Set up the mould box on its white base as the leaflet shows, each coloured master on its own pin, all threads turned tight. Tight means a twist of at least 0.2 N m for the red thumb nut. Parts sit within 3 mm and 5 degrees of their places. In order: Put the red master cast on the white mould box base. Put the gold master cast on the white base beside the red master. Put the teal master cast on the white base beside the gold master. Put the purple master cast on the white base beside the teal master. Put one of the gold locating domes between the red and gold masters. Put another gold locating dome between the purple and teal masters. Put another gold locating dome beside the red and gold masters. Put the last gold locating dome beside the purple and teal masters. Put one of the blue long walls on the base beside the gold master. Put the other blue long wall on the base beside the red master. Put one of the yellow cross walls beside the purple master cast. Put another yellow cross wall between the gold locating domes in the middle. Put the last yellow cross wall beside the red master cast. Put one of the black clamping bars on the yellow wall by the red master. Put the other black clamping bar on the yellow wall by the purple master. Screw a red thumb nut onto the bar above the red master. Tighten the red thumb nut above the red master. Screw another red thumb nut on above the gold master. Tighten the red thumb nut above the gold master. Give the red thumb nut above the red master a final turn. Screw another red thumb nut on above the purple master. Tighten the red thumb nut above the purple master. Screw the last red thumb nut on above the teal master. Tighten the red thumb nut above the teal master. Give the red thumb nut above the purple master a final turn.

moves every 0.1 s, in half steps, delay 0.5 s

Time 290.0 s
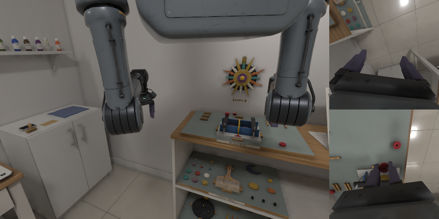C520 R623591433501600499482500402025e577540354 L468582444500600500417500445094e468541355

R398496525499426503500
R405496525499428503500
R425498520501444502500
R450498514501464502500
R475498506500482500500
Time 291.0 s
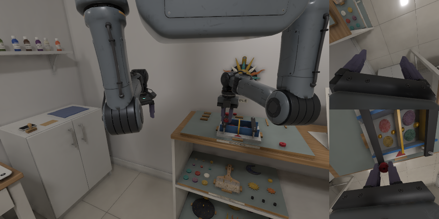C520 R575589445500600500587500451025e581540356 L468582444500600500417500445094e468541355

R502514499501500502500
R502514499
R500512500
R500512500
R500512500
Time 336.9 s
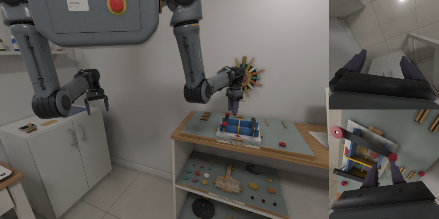C520 R595587473501600500485500599035e530540413 L397582480500600500417500445094e397541391

R559500417500410500500
R558500415499412498500
R559500417499412498500
R559500417497412499500
R553508423499410498500
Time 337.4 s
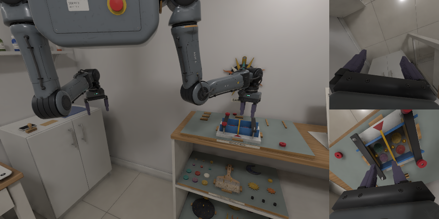C520 R609587452500600501423499563042e527540413 L397582480500600500417500445094e397541391

R545520432500410500500
R533540451500412500500
R523558469499414498500
R511560484499430498500
R503548493500452500500
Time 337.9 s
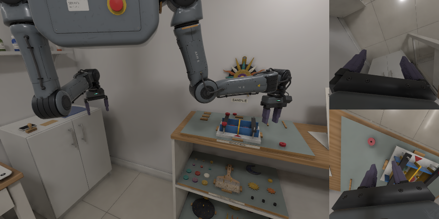C520 R625587429500600500402500483042e537538414 L397582480500600500417500445094e397541391

R499530498502474499500
R500512500
R500502500500498500500
hold
hold
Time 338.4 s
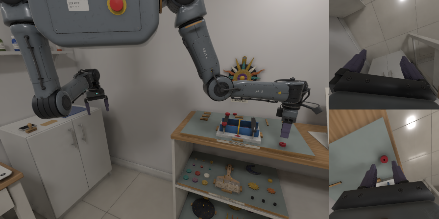C520 R633599417500600500444499417042e548535405 L397582480500600500417500445094e397541391

hold
R498514501500502500500e494502499
R500526500
R500530500
R502526499
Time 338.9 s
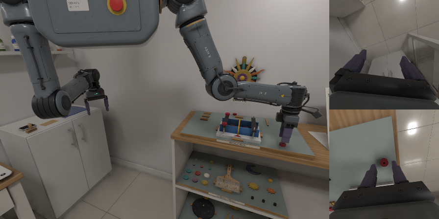C520 R633603416500600500455500411042e549534403 L397582480500600500417500445094e397541391

R500522500
R498516501500502500460
R500508500499502498460
R500502500499500498460
R499500498500500500463
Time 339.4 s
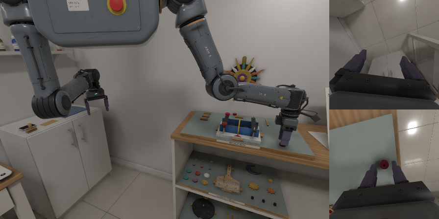C520 R633607417500600500454500411042e550534402 L397582480500600500417500445094e397541391

hold
R500500500
R501498502500498500500
R499486503500494500500
R499470506500486500500
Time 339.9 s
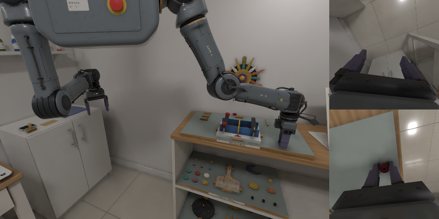C520 R633611416500600499454500411026e550533400 L397582480500600500417500445094e397541391

R495448519500464500500
R490430534501440502500
R488432552501426502500
R485446570500422500500
R480466583498422501500
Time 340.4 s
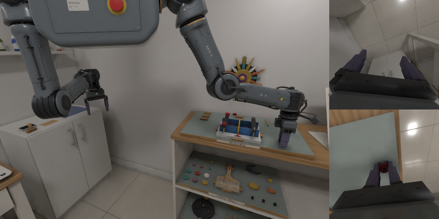C520 R633609417500600500457500410025e550533401 L397582480500600500417500445094e397541391

R477482592499424503500
R478490594501428502500
R478492594500430500500e509492537
R477492592500432500500e503492536
R479492584501438502500e504490533
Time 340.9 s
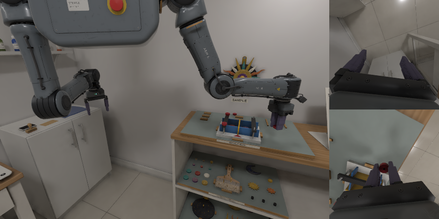C520 R630593430501600500517500402025e549534410 L397582480500600500417500445094e397541391

R485494563501454502500
R491496539500470500500
R496498517500486500500
R499500506
hold
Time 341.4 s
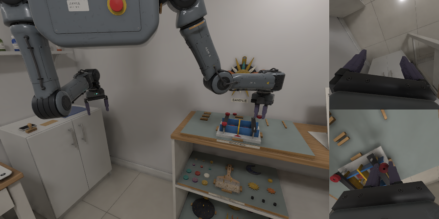C520 R623590458500600499579500439025e552531422 L397582480500600500417500445094e397541391

R500500500
R500502500
R499508498502498499500
R501512497
R501514497
R502514499
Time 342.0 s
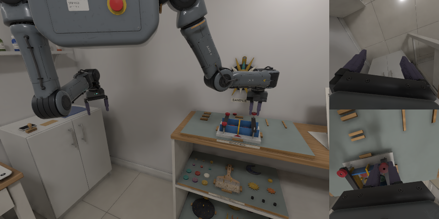C520 R622589464500600499587500451025e554530424 L397582480500600500417500445094e397541391

R500512500
R500510500
R500506500
hold
hold
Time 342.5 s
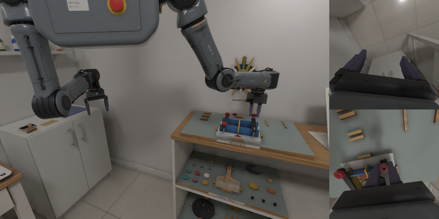C520 R622592463500600500587500451025e554530422 L397582480500600500417500445094e397541391

R500502500500546500500
R500502500500592500500
R500502500500608500500
R498502501501608502500
R498502501503610501500
R500502500502610499500
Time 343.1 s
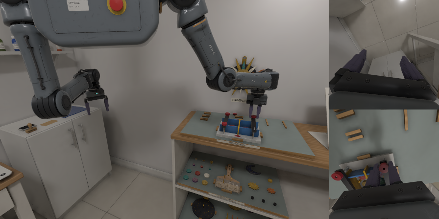C520 R622594463500600500587500451025e555530420 L397582480500600500417500445094e397541391

R500502500500608500500
R498502501501608502500
R498502501503610501500
R498502501500610500500
R498502501500608500500
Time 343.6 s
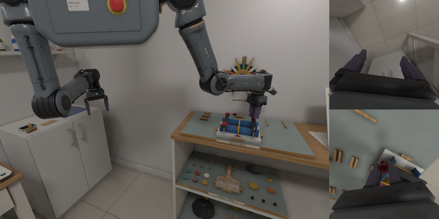C520 R622594463500600500510500400025e547533421 L397582480500600500417500445094e397541391

R498502501500608500500
R498502501501608502500
R498502501503610501500
R498500501500610500500
R498500501501608502500
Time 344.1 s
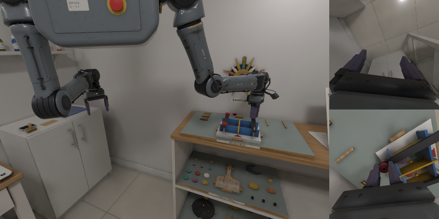C520 R622594463500600500419500441025e543535421 L397582480500600500417500445094e397541391

R498500501501608502500
R499500503500608500500
R499500503501608502500e512492519
R498500501501608502500
R499500503500608500500
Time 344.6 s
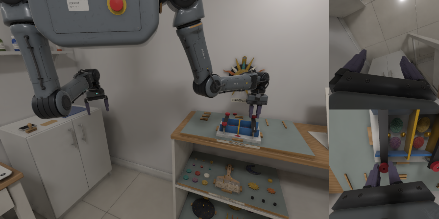C520 R622594463500600500413500549025e542536422 L397582480500600500417500445094e397541391

R499500503502608499500
R499500503503608501500
R499500503501608502500
R498500501500608500500
R498500501500602500510e508486528
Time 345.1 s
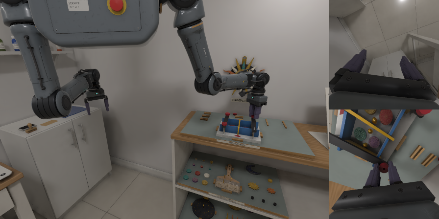C520 R622594463500600500488500599025e544534425 L397582480500600500417500445094e397541391

R499500503501578502500e504494514
R499500503502548499500
R499500503502522499500
hold
R502500499
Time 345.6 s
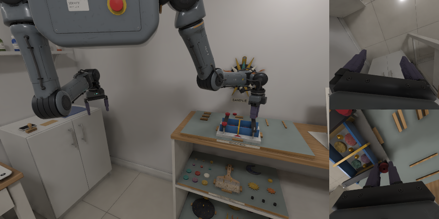C520 R622594463500600500579500561025e548531432 L397582480500600500417500445094e397541391

hold
hold
hold
R500500500500454500500
R500500500500408500500
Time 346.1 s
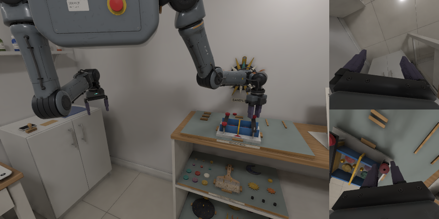C520 R622594464500600501597499524035e548530435 L397582480500600500417500445094e397541391

R498502497500394500500
R499500498500394500500
R500500500500394500500
R500500500500394500500
R500500500502394499500
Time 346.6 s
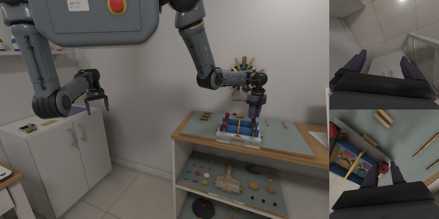C520 R622594464500600501588500547035e548530433 L397582480500600500417500445094e397541391

R500500500502394499500
R500500500500392500500
R500500500500394500500
R500500500500394500500
R500500500500394500500
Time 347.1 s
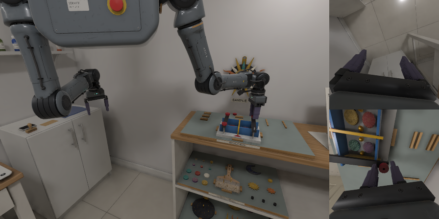C520 R622594463500600500505500600035e544534425 L397582480500600500417500445094e397541391

R500500500502394499500
R500500500502394499500
R500500500500394500500
R501500502500394500500
R501498502500394500500
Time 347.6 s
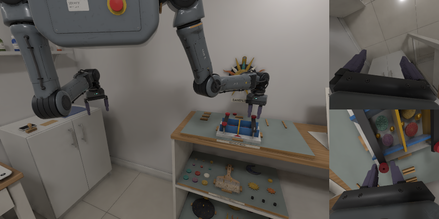C520 R622594463500600500416500555035e542536422 L397582480500600500417500445094e397541391

R500500500500392500500
R499502498500392500500
R500500500500394500500
R500498500500394500500
R501500502500394500500
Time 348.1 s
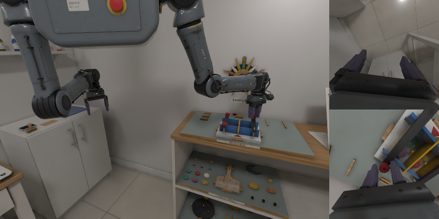C520 R622594463500600500410500456035e543535421 L397582480500600500417500445094e397541391

R502500499500394500500
R500500500501394502500
R500500500501394502500e533484496
R500500500500398500465e523488495
R500500500500424500500
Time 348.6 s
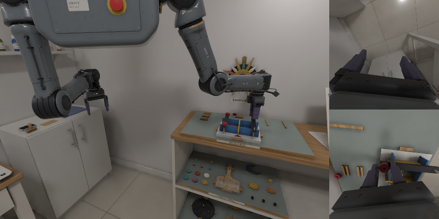C520 R622594463501600500493500400035e547534421 L397582480500600500417500445094e397541391

R500500500500454500500
R500500500500480500500
R500500500
R498500501500500500500
hold
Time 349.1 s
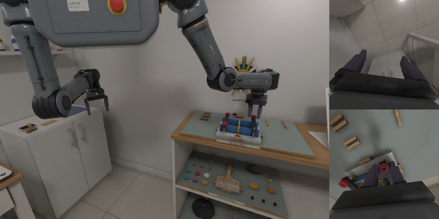C520 R622594463500600500579500439035e556530419 L397582480500600500417500445094e397541391

hold
hold
R500500500500546500500
R500500500501592502500e462520514
R498500501501606502500
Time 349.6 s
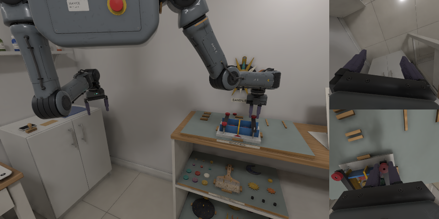C520 R622594463501600500587500451025e558528419 L397582480500600500417500445094e397541391

R498500501500608500500
R498500501500610500500
R498500501501610502500
R498500501501608502500
R498500501500608500500
R498500501500610500500
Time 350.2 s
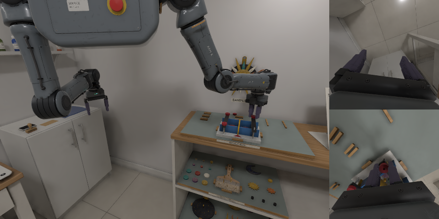C520 R622594463500600500549500413025e552532421 L397582480500600500417500445094e397541391

R498500501500610500500
R499500503500608500500
R499500503502608499500
R499500503502610499500
R499500503500610500500
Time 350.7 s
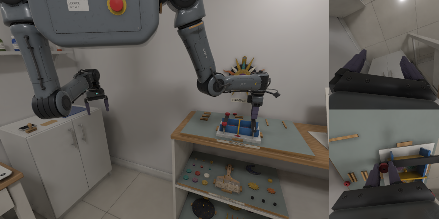C520 R622594463500600500450500413025e545535421 L397582480500600500417500445094e397541391

R501500502500608500500
R501500502502608499500
R501500502502608499500
R501500502501608502500
R501500502501608502500
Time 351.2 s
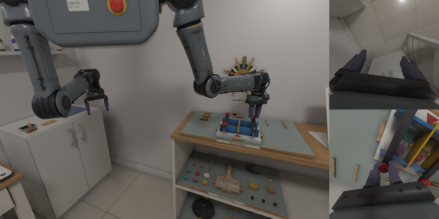C520 R622594463500600500400500499025e542536421 L397582480500600500417500445094e397541391

R501500502502610499500
R501500502502610499500
R501500502500608500500e514488527
R501500502500608500500
R501500502502610499500
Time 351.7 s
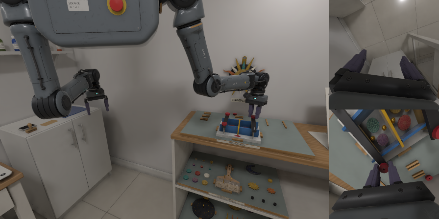C520 R622594463500600500448500585025e542535423 L397582480500600500417500445094e397541391

R501500502502610499500
R500500500502604499510
R500500500500578500500
R500500500500548500500e502496511
R500500500502524499500
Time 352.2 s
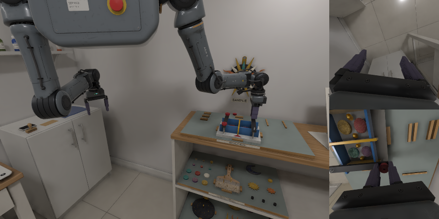C520 R622594463500600500547500588025e546533428 L397582480500600500417500445094e397541391

hold
hold
hold
hold
hold
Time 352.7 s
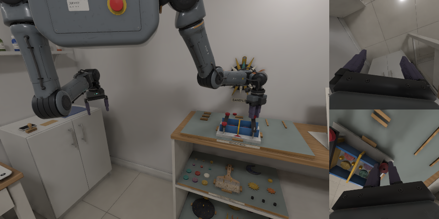C520 R622594463500600500596500527025e548529434 L397582480500600500417500445094e397541391

R500500500500454500500
R500500500500408500500
R501502497500394500500
R500502500500392500500
R500500500500392500500
R500500500500394500500
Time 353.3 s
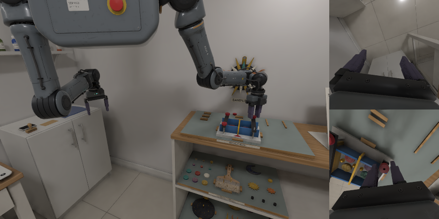C520 R622594463500600500597500524035e548530434 L397582480500600500417500445094e397541391

R500500500502394499500
R500500500502394499500
R500500500500394500500
R500500500500394500500
R500500500500394500500
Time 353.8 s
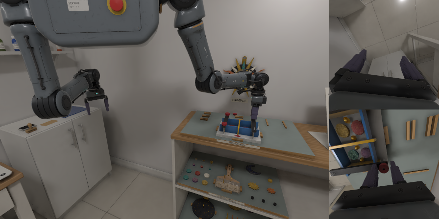C520 R622594463500600500535500594035e545534426 L397582480500600500417500445094e397541391

R500500500500394500500
R500500500500394500500
R500500500502394499500
R500500500502394499500
R500500500500394500500
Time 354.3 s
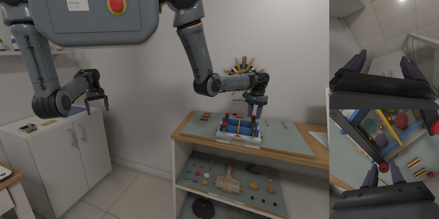C520 R622594463500600500437500578035e542535423 L397582480500600500417500445094e397541391

R503498501500394500500
R501498502500394500500
R498500501500392500500
R500500500500394500500
R502500499500394500500
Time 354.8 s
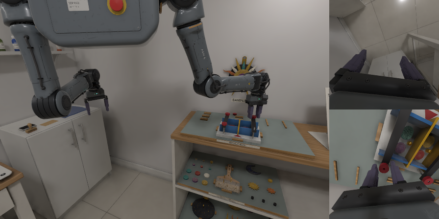C520 R622594463500600500401500485035e542536421 L397582480500600500417500445094e397541391

R500500500500394500500
R500500500500394500500
R500500500500394500500e529486498
R500500500500394500500
R500500500498398501465e527486495
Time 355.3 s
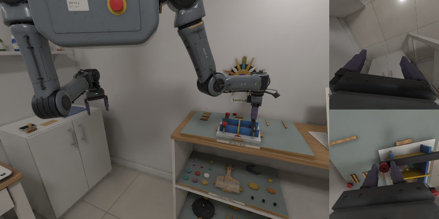C520 R622594463500600500462500407035e547534421 L397582480500600500417500445094e397541391

R502500499499424503500
R500502500501454502500
R500500500500478500500
hold
hold
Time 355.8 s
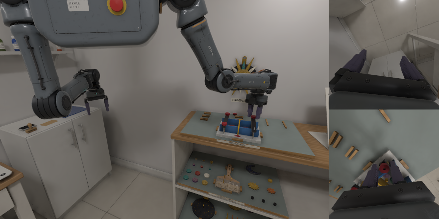C520 R622594463501600500568499427035e556530419 L397582480500600500417500445094e397541391

hold
hold
R500500500500546500500e475514509
R498500501500592500500
R498500501500608500500
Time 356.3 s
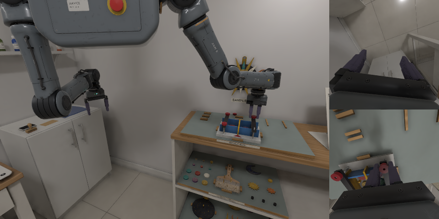C520 R622594463500600500587500451025e559528418 L397582480500600500417500445094e397541391

R498500501500608500500
R498500501502608499500
R498500501502610499500
R498500501500610500500
R498500501501608502500
R498500501501608502500
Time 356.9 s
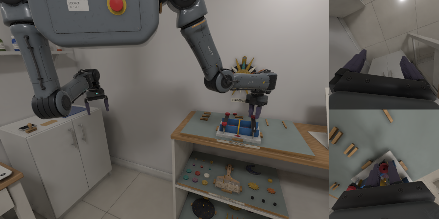C520 R622594463500600500549500413025e552531421 L397582480500600500417500445094e397541391

R499500503500608500500
R499500503500610500500
R499500503500610500500
R499500503500608500500
R499500503502608499500
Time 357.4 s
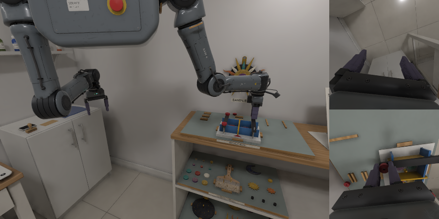C520 R622594463500600500450500413025e545535421 L397582480500600500417500445094e397541391

R499500503502610499500
R501500502500610500500
R501500502500608500500
R501500502500608500500
R501500502502608499500
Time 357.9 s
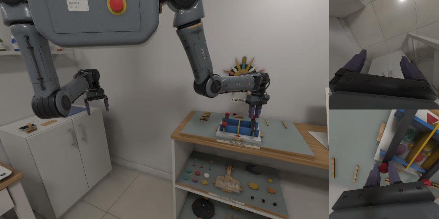C520 R622594463500600500400500499025e542536421 L397582480500600500417500445094e397541391

R501500502502608499500
R501500502500610500500
R501500502501610502500e516488526
R501500502502608499500
R501500502500608500500
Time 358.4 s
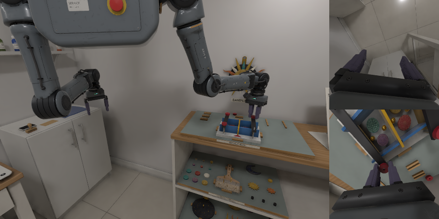C520 R622594463500600500448500586025e542535423 L397582480500600500417500445094e397541391

R501500502500610500500
R501500502502604499510
R500500500500578500500
R500500500500550500500
R500500500500524500500e499498503
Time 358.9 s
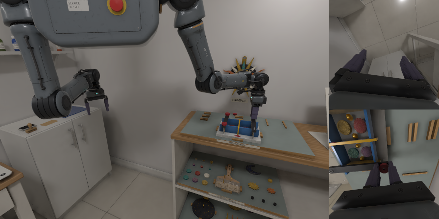C520 R622594463500600500547500588025e545533428 L397582480500600500417500445094e397541391

R500500500500508500500
hold
hold
hold
hold
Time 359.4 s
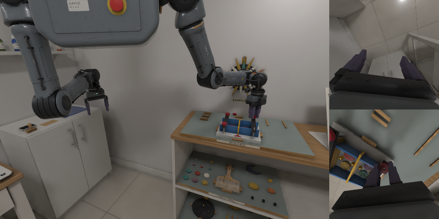C520 R622594463500600500596500527029e548529435 L397582480500600500417500445094e397541391

R500500500500454500500
R500500500500408500500
R499500498500392500500
R500500500500392500500
R500500500500394500500
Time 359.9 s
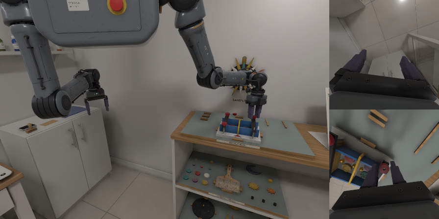C520 R622594463500600500597500524035e548529434 L397582480500600500417500445094e397541391

R500500500502394499500
R500500500502394499500
R500500500500394500500
R500500500500394500500
R500500500500394500500
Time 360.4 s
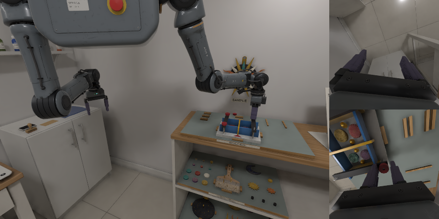C520 R622594463500600499535500594035e545533426 L397582480500600500417500445094e397541391

R500502500500394500500
R502500499500394500500
R500500500500392500500
R500500500500394500500
R500500500500394500500
